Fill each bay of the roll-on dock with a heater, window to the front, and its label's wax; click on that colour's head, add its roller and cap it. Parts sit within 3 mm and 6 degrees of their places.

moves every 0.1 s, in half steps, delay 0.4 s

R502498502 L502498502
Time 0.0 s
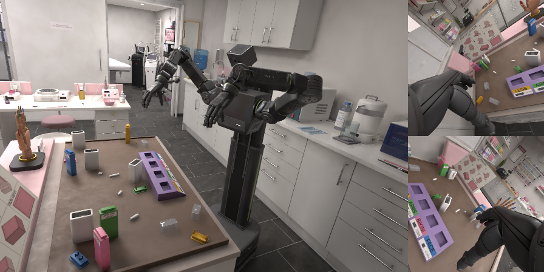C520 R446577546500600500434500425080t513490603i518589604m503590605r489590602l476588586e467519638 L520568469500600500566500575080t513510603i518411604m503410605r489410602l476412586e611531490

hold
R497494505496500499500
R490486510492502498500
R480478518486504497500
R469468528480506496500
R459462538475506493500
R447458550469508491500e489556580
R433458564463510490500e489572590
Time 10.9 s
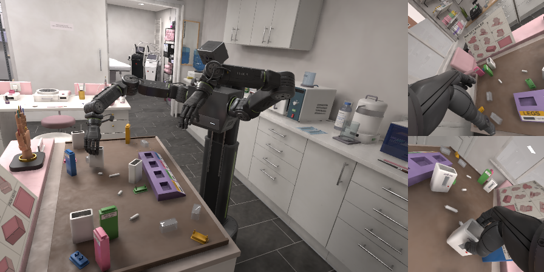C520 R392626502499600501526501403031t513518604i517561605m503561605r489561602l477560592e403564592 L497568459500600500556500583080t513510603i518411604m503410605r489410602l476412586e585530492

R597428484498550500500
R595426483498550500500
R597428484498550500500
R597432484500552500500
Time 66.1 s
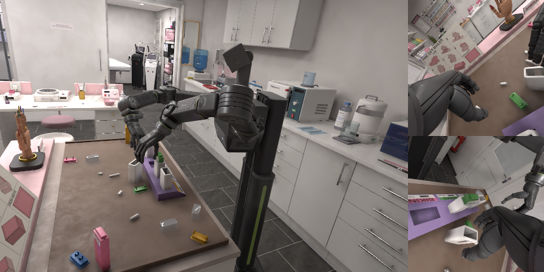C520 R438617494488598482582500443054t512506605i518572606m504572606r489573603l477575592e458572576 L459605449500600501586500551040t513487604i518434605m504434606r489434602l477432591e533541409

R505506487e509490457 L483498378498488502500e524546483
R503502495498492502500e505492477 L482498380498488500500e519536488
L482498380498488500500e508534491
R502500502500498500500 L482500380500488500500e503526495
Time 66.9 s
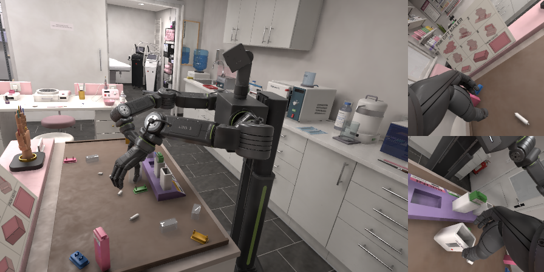C520 R440622486493597475596500472054t512506605i518572606m504572606r489573603l477575592e460571562 L453606410500600500579500561040t513487604i518434605m504434606r489434602l477432591e544557401

L484550403498490502500
L490534432
L493518464498496502500
L496504489
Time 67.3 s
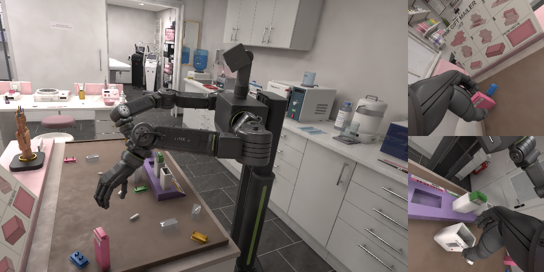C520 R440622486493597476596500473054t512506604i518572606m504572606r489573603l477575592e460571562 L450609389501600501575499567040t513487604i518434605m504434606r489434602l477432591e543561400

hold
hold
hold
hold
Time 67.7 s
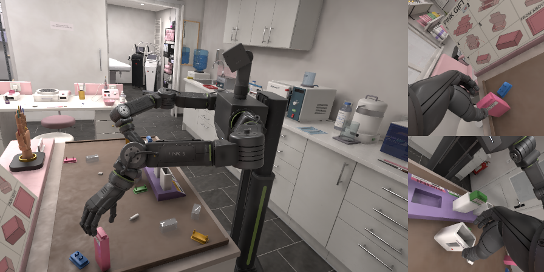C520 R440622486493597476596500473054t512506605i518572606m504572606r489573603l477575592e460571562 L447616375500600500571500570040t513487604i518434605m504434606r489434602l477432591e540563401

hold
hold
L501496506
hold
hold
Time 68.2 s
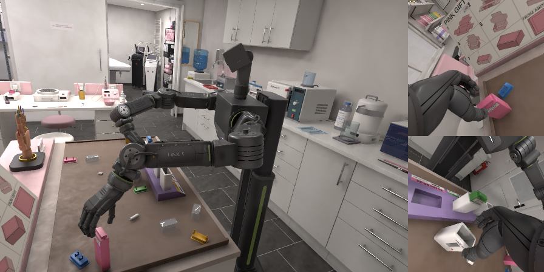C520 R440622486493597476596500473054t512506605i518572606m504572606r489573603l477575592e460571562 L447616375500600500571500570040t513487604i518434605m504434606r489434602l477432591e539563401

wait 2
R503508505500502500500
R503522505
R503538505498502500500
R503548505498502500500t500503500i499499500m500497500r500498500l500498500
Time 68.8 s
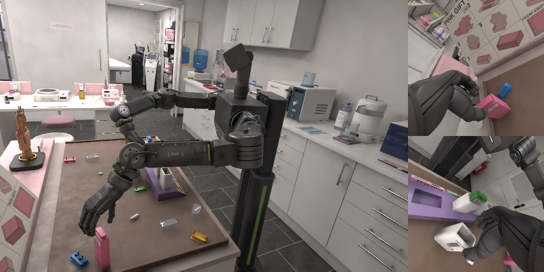C520 R440622486493597476596500473054t512506605i518572606m504572606r489573603l477575592e460571562 L447616376500600500571500570040t513487604i518434605m504434606r489434602l477432591e539563401

R502544502t500508500i499494500m500491500r500492500l500492500
R504534503t500512500i500490500m500488500r500489500l500489500
R502518502t500511500i500490500m500488500r500488500l500489500
Rt500509500i500492500m500494500r500494499l500496500
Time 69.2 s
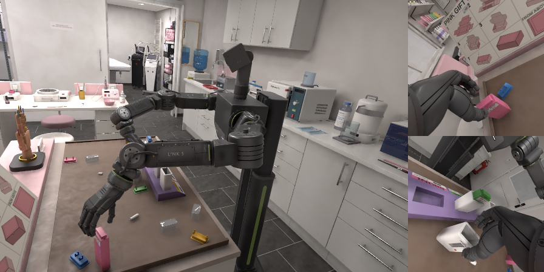C520 R440628486493597475596500472053t512506605i518572606m504572606r489573603l477574592e460574562 L447616376500600500571500570040t513487604i518434605m504434606r489434602l477432591e539563401

Rt500498500i500493500m500499500r500495499l500496500
Rt501505499i500496499m500497499r500498499l500495500
Rt501514497i500494498m500495498
Rt502522495i500492498m500494498
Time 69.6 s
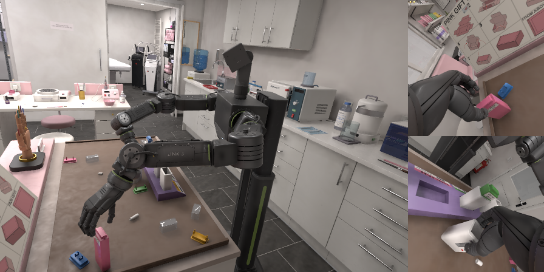C520 R440632486493597475596500471033t512516605i518563606m504561606r489562603l477563592e460577562 L447616375500600500571500570040t513487604i518434605m504434606r489434602l477432591e539563401

Ri500492498
Rt501521495i500490498m500493498
hold
hold
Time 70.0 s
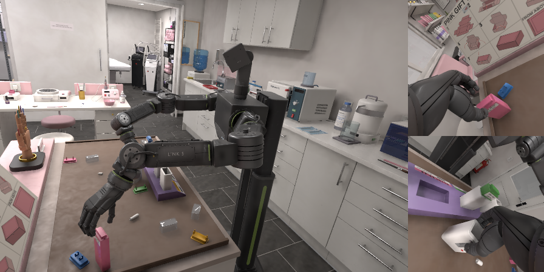C520 R440632486493597475596500471031t513516604i518560605m503560605r489560602l477559592e460577562 L447616375500600500571500570040t513487604i518434605m504434606r489434602l477432591e539563401

hold
hold
R503498505
hold
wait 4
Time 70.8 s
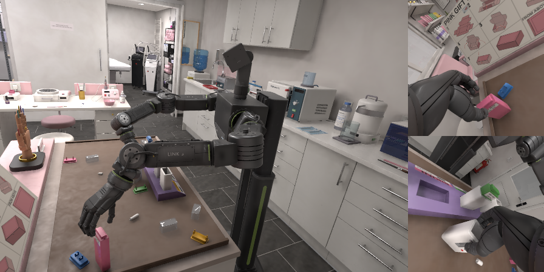C520 R440632487493597475596500471031t513516604i518560605m503560605r489560602l477559592e460577562 L447616375500600500571500570040t513487604i518434605m504434606r489434602l477432591e539563401

hold
R504496503
R505482505500506500500
R507462508500512500500e494472519
R508430512500526500500
R511404517500536500500
R514386519500544500500
R516380520500548500500e503420564
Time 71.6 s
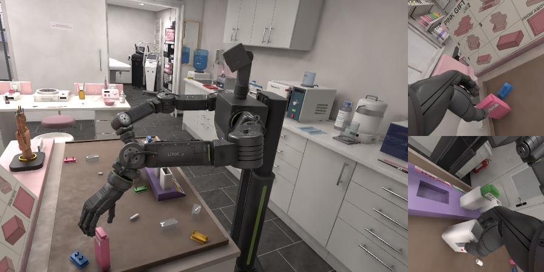C520 R440631487492597475595500470031t513516605i518560605m503560605r489560602l477559592e460575564 L447616375500600500571500570040t513487604i518434605m504434606r489434602l477432591e539563401

R516386520498550500500e508418559
R514400519498550500500e515422556
R514430519498550500500t499520495l501498499
R514460519500548500500
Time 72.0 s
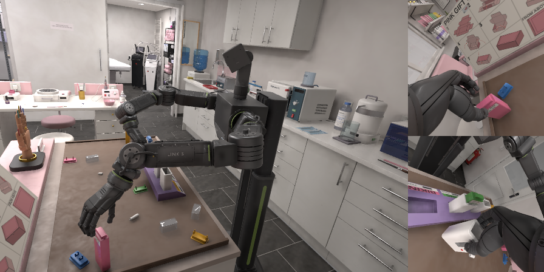C520 R441616489487597478587500451031t513516605i518560605m503560605r489560602l477559592e459564575 L447616376500600500571500570040t513487604i518434605m504434606r489434602l477432591e539564401

R514484519500548498500
R514494519500548498500
R514496519500550500500l500499500e522448529
R514496519500550500500e528438522
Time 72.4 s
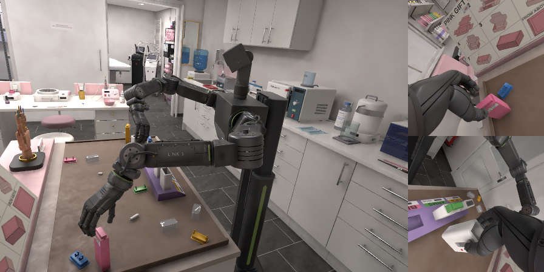C520 R443601492481596481572500430031t513516605i518560605m503560605r489560602l477558592e461554582 L447616375500600500571500570040t513487604i518434605m504434606r489434602l477432591e539564401

R514498519500550500500e532432513
R514498519500550500500e536428504
R514498519500550500500e542420493
R514498519500550500500e552412478
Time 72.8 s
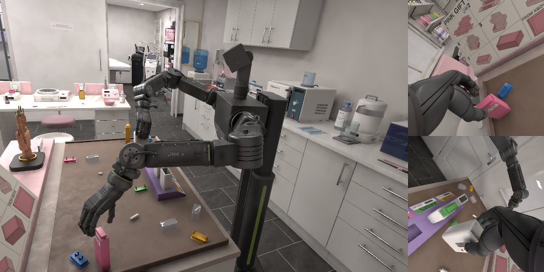C520 R445600495477597489546501411031t513516605i518560605m503560605r489560602l477559591e465543590 L447616376500600500571500570040t513487604i518434605m504434606r489434602l477432591e539563401

R514498519500548500500e563406462
R514498519500548500500e575404444
R512498519500550500500e582408431
R512500519500550500500e589416419
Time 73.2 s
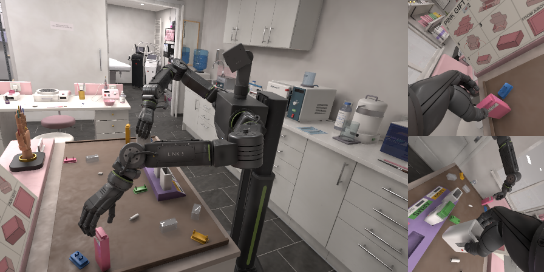C520 R447600498475597496519501402031t513516605i518560605m503560605r489560602l477559591e472530589 L447616376500600500571500570040t513487604i518434605m504434606r489434602l477432591e539563401

R510508519500546500500e587432408
R508516518502540500500e574454413
R511524517502538500500e534482446
R511532517500542500500e475518503
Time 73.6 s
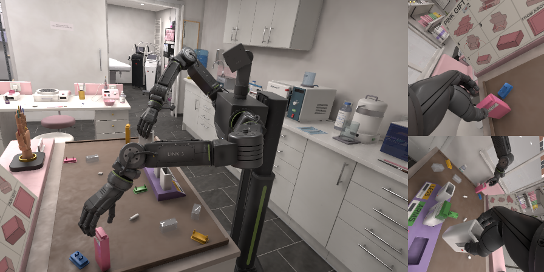C520 R449600500474597502494501400031t513516605i518560605m503560605r489560602l477559591e482518583 L447616376500600500571500570040t513487604i518434605m504434606r489434602l477432591e539563401

R511538517498546500500e433544537
R508542518496548501500e420560540
R508542518498550502500e425562525
R513542517500550502500e432564512 L504498503
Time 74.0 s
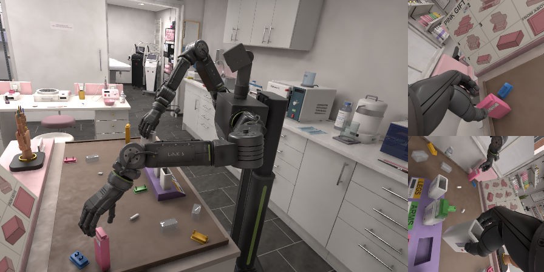C520 R451603504476597510467502405031t513516605i518560605m503560605r489560602l477559591e493509570 L447616375500600500571500570040t513487604i518434605m504434606r489434602l477432591e539563401

R515542517500550500500e438566503
R512544519500550500500e441570498
R510544521500550500500e446572493
R510538519502546500500e453568488
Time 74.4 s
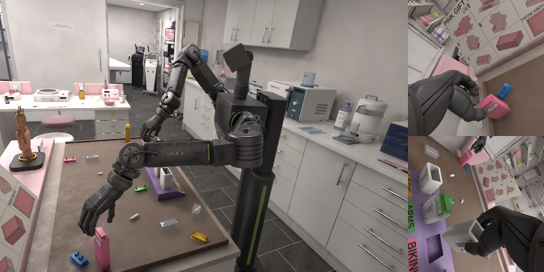C520 R452609506479597515446501416031t513516605i518560605m503560605r489560602l477559591e483516575 L447616376500600500571500570040t513487604i518434605m504434606r489434602l477432591e539563401

R511530517502540500500e464558486
R508518512500528500500e473546494
R507510508500516500500e482532500
Re489520502
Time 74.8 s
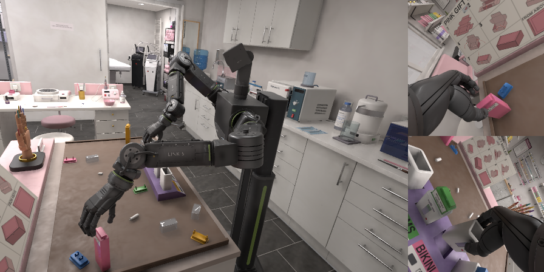C520 R454618509485597521421501438031t513516605i518560605m503560605r489560602l477559591e471530575 L447616376500600500571500570040t513487604i518434605m504434606r489434602l477432591e539563401

hold
hold
Rt498521494m501493498r501500501l499499500
R502498502
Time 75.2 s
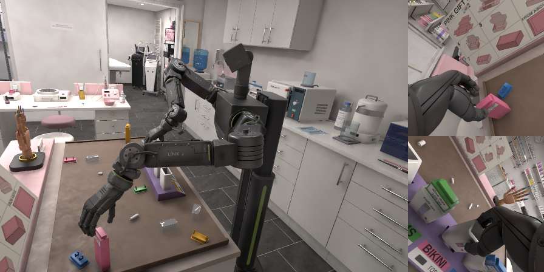C520 R455621511489597523413501451031t513516605i518560605m503560605r489560602l477559591e468536575 L447616376500600500571500570040t513487604i518434605m504434606r489434602l477432591e539563401

hold
R500500502500502500500t499520495i499490498r500497500l500498500
R500502502498504498500
R500506500
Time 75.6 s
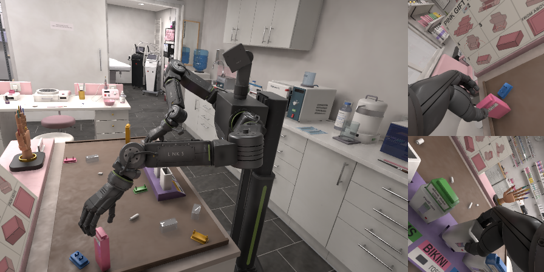C520 R455621511489597523413502452030t512517604i518560605m504560605r490561602l477559592e468536575 L447616376500600500571500570040t513487604i518434605m504434606r489434602l477432591e539563401

R500508500
R502512502
R502512502
R502512502
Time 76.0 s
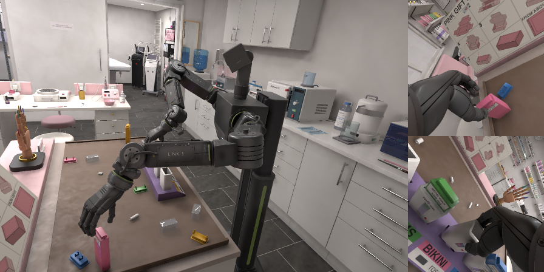C520 R455621511490597523412502453031t511517604i517560605m504560606r490560603l476559592e467537575 L447616376500600500571500570040t513487604i518434605m504434606r489434602l477432591e539563401

R502512502
R502512502t500520494r500497499l501498500
R502512502
R502512502
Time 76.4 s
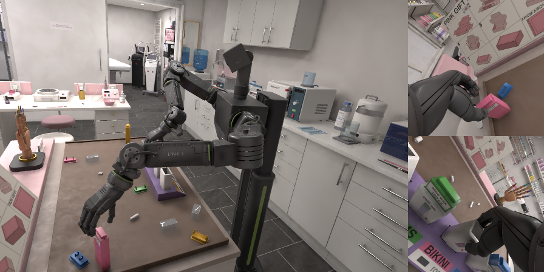C520 R455623511490597523412502453031t511516604i517560605m504560606r490560603l476559592e467538574 L447616376500600500571500570040t513487604i518434605m504434606r489434602l477432591e539563401

R502512502
R504510503
R504510503
R504508503
